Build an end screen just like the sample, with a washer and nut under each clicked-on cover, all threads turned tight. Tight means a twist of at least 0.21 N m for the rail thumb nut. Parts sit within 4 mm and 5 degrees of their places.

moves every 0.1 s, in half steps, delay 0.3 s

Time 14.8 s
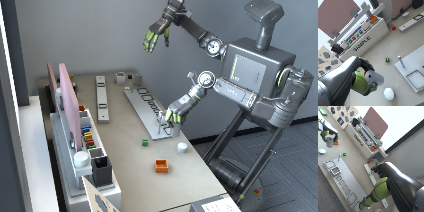C533 R514639594500600499430499428096t515488623i521606624m504606625r487607622l472604602e540624680 L534683510501600499593500538031t514477624i524432625m506431625r490459557l478459552e626646480

L469482558r500499499e463462548
L483516531e483474526
L496524509e494488510
Le499490503
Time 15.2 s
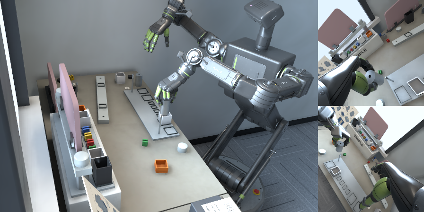C533 R514639594500600499430499428096t515488623i521606624m504606625r487607622l472604602e540624680 L522671530500600499593500538031t514477624i523432625m506431625r490458556l478458551e609634496

hold
L503498501
hold
hold
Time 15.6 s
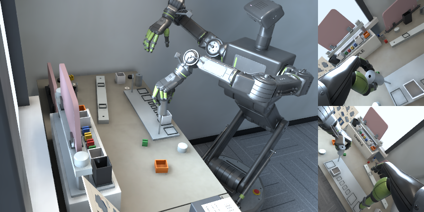C533 R514639594500600499430499428096t515488623i521606624m504606625r487607622l472604602e540624680 L522674531500600499593500538031t514477624i523432625m506431625r490458556l478458551e609631497

L503498501
L501502502
L501508502
L503512501
L503512501
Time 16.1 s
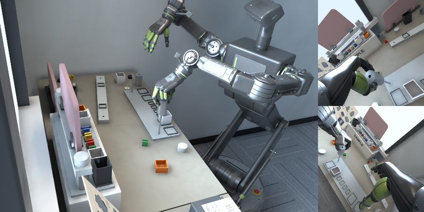C533 R514639594500600499430499428096t515488623i521606624m504606625r487607622l472604602e540624680 L522675531500600499593500538031t514477624i523432625m506431625r490458556l478458551e609632497

L504510500
L504506500
hold
L502498499
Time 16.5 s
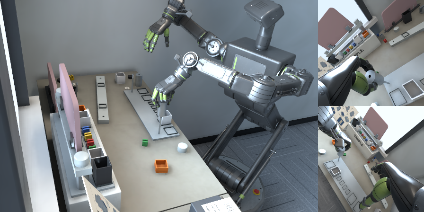C533 R514639594500600499430499428096t515488623i521606624m504606625r487607622l472604602e540624680 L521678532500600499593500538031t514477624i523432625m506431625r490458556l478458551e608634497

hold
hold
L503522501
L503550501
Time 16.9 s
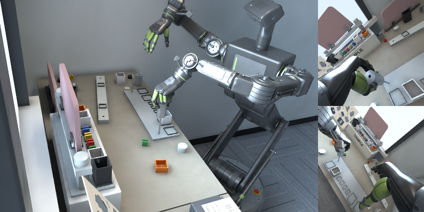C533 R514639594500600499430499428096t515488623i521606624m504606625r487607622l472604602e540624680 L521679532500600499593500538031t514477624i523432625m506431625r490458556l478458551e608634497

L503568501e494532501
L503576501
L503570501e496554500
L504564500500500500500e498560501
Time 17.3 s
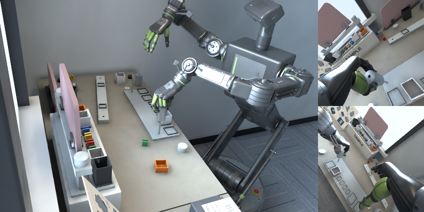C533 R514639594500600499430499428096t515488623i521606624m504606625r487607622l472604602e540624680 L521686532500600499592500538030t515477624i523432625m506432624r490458556l478458551e608637496

L504548500
L503530501
L503516501
L503506501
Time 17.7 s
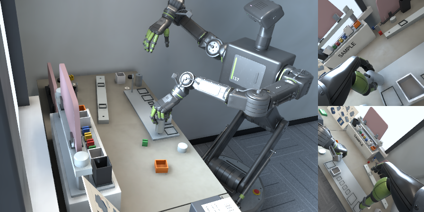C533 R514639594500600499430499428096t515488623i521606624m504606625r487607622l472604602e540624680 L521702532500600499592500538030t515477624i523432625m506432624r490458556l478458551e608649496

hold
hold
hold
L502500499t501486497i499507499m500506499
Lt500499500i500500501m500501500
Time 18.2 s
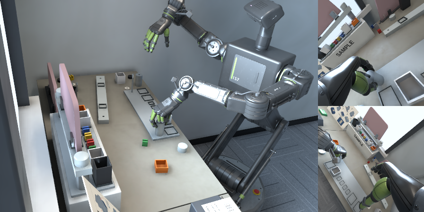C533 R514639594500600499430499428096t515488623i521606624m504606625r487607622l472604602e540624680 L521705532500600499592500538031t515478624i523432625m506431625r490458556l478458551e608651496

Lt500502500i500498500m500498500
Lt500504500i500496500m500496500
Lt500507500i500491500m500491500r500501502l500501501
Lt500507500i500491500m500491500r500503503l501503503
Lt500504500m500494500r500502506l500501504
Lt500501500r500501504l500501503
Lr500500503l500499504
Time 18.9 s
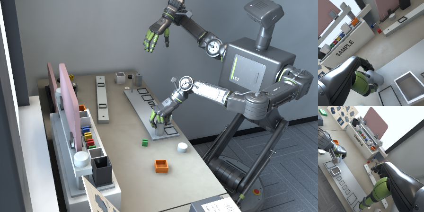C533 R514639594500600499430499428096t515488623i521606624m504606625r487607622l472604602e540624680 L521705532500600499592500538044t515484624i524425626m506425625r490458557l478459551e608651496

Lr500500502l501501504
L503480501r500500502l501501504
L503452501r500500502
L519432484r500500502
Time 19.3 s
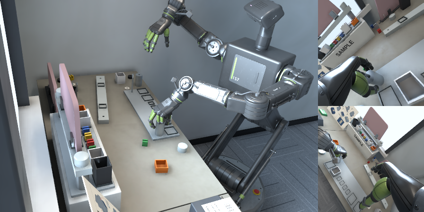C533 R514639594500600499430499428096t515488623i521606624m504606625r487607622l472604602e540624680 L521705532500600499592500538050t515486624i524421625m506421625r490460562l478460556e608651496

L546426456r500500502
L560446441t500499500e555466444
L558482445
L540504462502500499500
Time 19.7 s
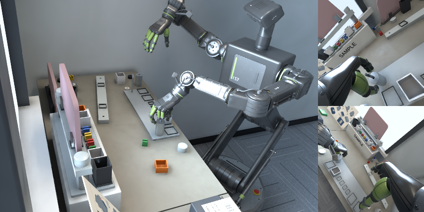C533 R514639594500600499430499428096t515488623i521606624m504606625r487607622l472604602e540624680 L523697531500600499592500538050t515486624i524421625m506421625r490460564l479461559e609647495

L519506484
hold
L501498502500500500500
hold
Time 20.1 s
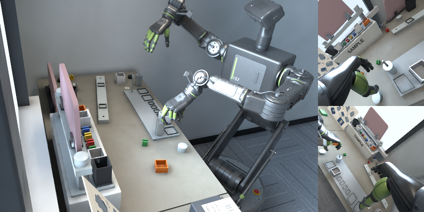C533 R514639594500600499430499428096t515488623i521606624m504606625r487607622l472604602e540624680 L534691519500600500592500538049t515485624i524421625m506421625r490460566l479461559e620643484

hold
R506498494496500498500
R508500490493502492500
R508500486487504487500
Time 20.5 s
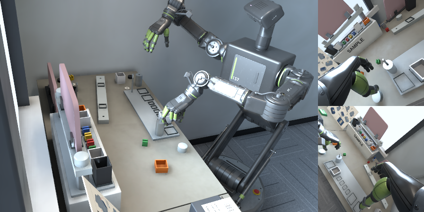C533 R514639594500600499430499428096t515488623i521606624m504606625r487607622l472604602e540624680 L534691520500600500592500538049t515485624i524421625m506421625r490460566l479461559e620643484

R511500479482506481500e493518500
R514500473479508476500e493518500
R517498466474510469500e489522497
R520494460469510460500e484534496
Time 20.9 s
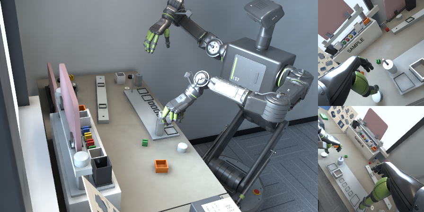C533 R515640592507599492429499430096t515488623i521606624m504606625r487607622l472604602e539627680 L534691519500600500592500538049t515485624i524421625m506421625r490460566l479461559e620643484

R520490456466512455500e483538494
R521484453464514447500e482542492
R521476450462516439500e480544491
R520468448459516431500e477548485
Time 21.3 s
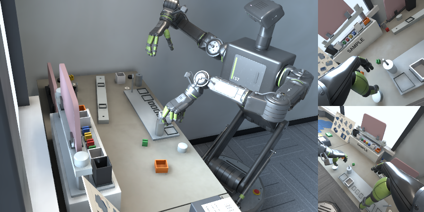C533 R520639583531590471425505435096t515488623i521606624m504606625r487607622l472604602e536632679 L534691519500600500592500538049t515485624i524421625m506421625r490460566l479461559e620643484

R517460446461516423500e477550481
R511452447462514413500
R502444448464514405500
R491440450468512398500e474554469
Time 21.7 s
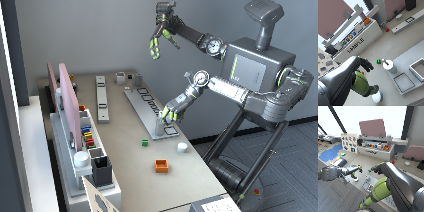C533 R525633572562555444424524439096t515488623i521606624m504606625r487607622l472604602e532642676 L534691519500600500592500538049t515485624i524421625m506421625r490460566l479461559e620643484

R479438452471508392500e476550463
R468442454474502383500e476552456
R455448452479498375500e477548453
R444460449484492372500e477546446
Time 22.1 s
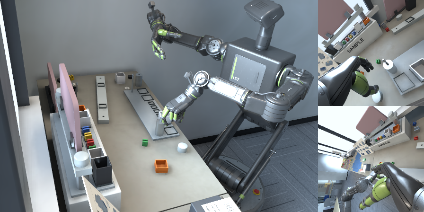C533 R525620562573496432444553436096t515488623i521606624m504606625r487607622l472604602e527650671 L534691519500600500592500538049t515485624i524421625m506421625r490460566l479461559e620643484

R439474443490486369500e478546439
R433492435494478364500e480544435
R436510424497472362500e481540430
R444528410501468360500e485536423
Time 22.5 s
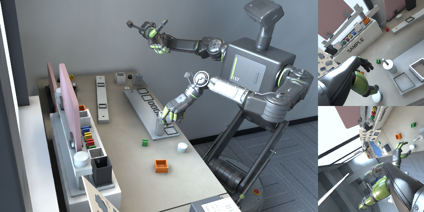C533 R511606550530425440514565425096t515488623i521606624m504606625r487607622l472604602e521663657 L534691519500600500592500538049t515485624i524421625m506421625r490460566l479461559e620643484

R458546397505462360500e487532419
R475564387509458362500e490526417
R497576378512456363500
R519582372514456364500
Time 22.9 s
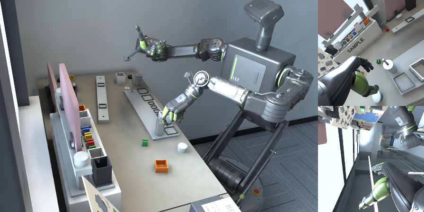C533 R495610532461430440576513436096t515488623i521606624m504606625r487607622l472604602e517671640 L534691519500600500592500538049t515485624i524421625m506421625r490460566l479461559e620643484

R531578372515458361500
R527558381512462360500
R519536395509466362500
R524518407506470366500
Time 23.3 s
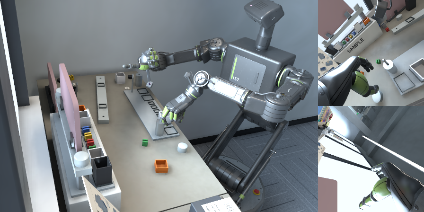C533 R494630504443493418566437459096t515488623i521606624m504606625r487607622l472604602e517674620 L534691519500600500592500538049t515485624i524421625m506421625r490460566l479461559e620643484

R536510411507472370500
R551506414510472376500e517474415
R565502417513472381500e519466422
R575504423522474396500e525466420
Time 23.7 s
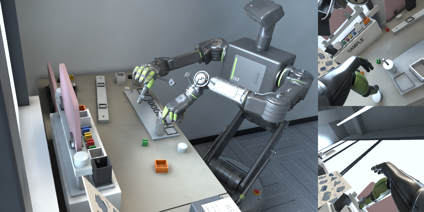C533 R501640481486540409489408461096t515488623i521606624m504606625r487607622l472604602e519672600 L534691519500600500592500538049t515485624i524421625m506421625r490460566l479461559e620643484

R571524432539480437500
R552546455551484495500
R529556483550482538500
R515552502546480550500
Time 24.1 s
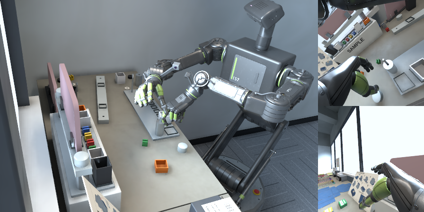C533 R517643463540543419437449442096t515488623i521606624m504606625r487607622l472604602e524664584 L534691519500600500592500538049t515485624i524421625m506421625r490460566l479461559e620643484

R510544513542476547500
R510536517539474542500
R509528523534474538500
R508522525532474534500
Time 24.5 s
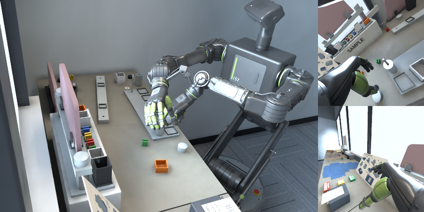C533 R523656461535577446457462418096t515488623i521606624m504606625r487607622l472604602e526654577 L534691519500600500592500538049t515485624i524421625m506421625r490460566l479461559e620643484

R505516527530474531500
R505508527525474527500
R504506526522476522500
R504504526520480518500
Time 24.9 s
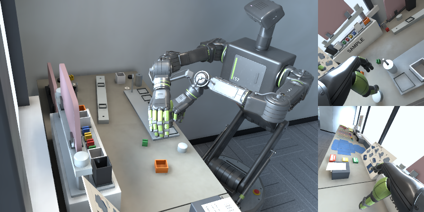C533 R524663466519595474483477404096t515488623i521606624m504606625r487607622l472604602e529647573 L534691519500600500592500538049t515485624i524421625m506421625r490460566l479461559e620643484

R504500523516482516500
R502498520514484512500
R502498515512486509500
R503496512509490507500
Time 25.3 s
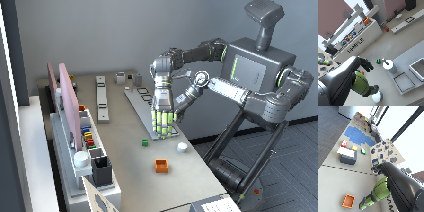C533 R524665472506599492502491400096t515488623i521606624m504606625r487607622l472604602e531642571 L534691519500600500592500538049t515485624i524421625m506421625r490460566l479461559e620643484

R503498510505494504500
hold
hold
hold
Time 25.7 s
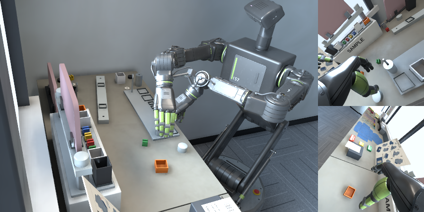C533 R524665475501600499512499401096t515488623i521606624m504606625r487607622l472604602e532640569 L534691519500600500592500538049t515485624i524421625m506421625r490460566l479461559e620643484

hold
hold
R504494502
hold
R504496502
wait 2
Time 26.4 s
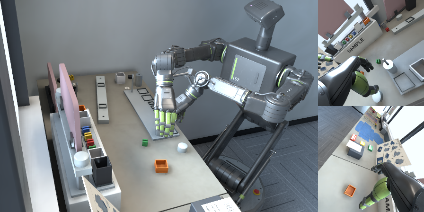C533 R524665476500600500513500401096t515488623i521606624m504606625r487607622l472604602e532640570 L534691519500600500592500538049t515485624i524421625m506421625r490460566l479461559e620643484

hold
Rr500499500
Ri501500500m501500500r500482501l500495503
Ri502500500r501452490l503467506
Ri502500500m502500500r502437461l507440489
Rr502456449l507442460
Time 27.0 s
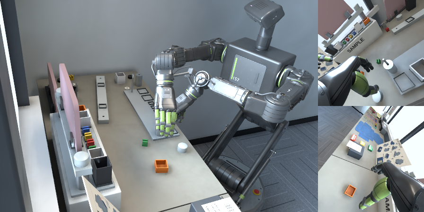C533 R524665476500600500512500401096t515488623i521606624m504606625r487602622l472603603e532640570 L534691519500600500592500538049t515485624i524421625m506421625r490460566l479461559e620643484

Rr501482461l502470454
Rr501498480l500494469
Rl501502489
R503500501t500504501i501494501m500495500r500500495l501500496 L505496501
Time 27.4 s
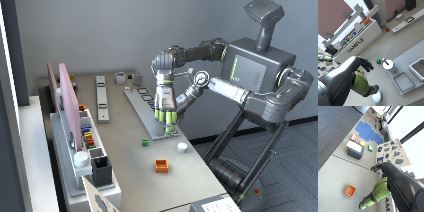C533 R524665476500600500512500401096t515488623i523606624m506606625r489540574l478537571e532640570 L534691519500600500592500538049t515485624i524421625m506421625r490460566l479461559e620643484

R504518502t500512501i501485501m500488500r500500498l501500498 L527488503500494500500
R502542503t500511501i500486501m500488500 L553478503500488500500
R502570503t500513500i500489500m500488500 L586470507500480500500
R504592502t500512500i500496500m500488500e489550516 L607468508500472500500
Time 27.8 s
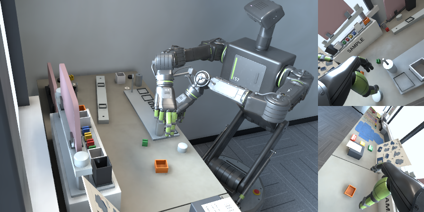C533 R524666476500600500513500401092t515493624i524598626m506601625r490540566l479539560e532641570 L536690519500600500592500540049t515485624i524421625m506421625r490460566l479461559e621643483

R502606503t500506500i500496500m500495500 L599486506500476500500
R502608503t500505500i500496500m500495500 L573508505
R502602503498500501500t500503500i500499500m500498500 L540514504501496497500
R502588503t501518499i499493500m500491499r500501498l500501499 L515506502
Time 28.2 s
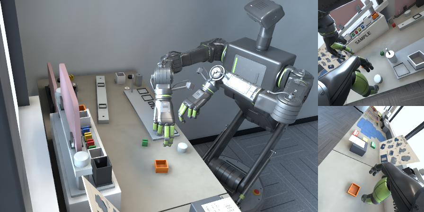C533 R524682476500600500512500401066t515506624i524588626m506587625r490540566l479539560e530648572 L553685520499600500585501553049t515485624i524421625m506421625r490460566l479461559e628640479

R502566503t500506500i500497500m500497500r500500499l500501500
R502548503t500497500i500499500m500501500r500501500
R503528501t499491500m500503500r500500501l500500501
R503512501
